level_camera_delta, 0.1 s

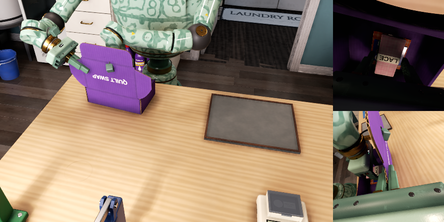R -269 555 913, 82 50 -26, -33 6 -94, 2. L -169 660 956, 1 100 -1, -94 1 34, 62. Base. Camera 1588, 0 63 78, 100 -1 0

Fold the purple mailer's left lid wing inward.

R500500500501500500498 L501498500 B500500500
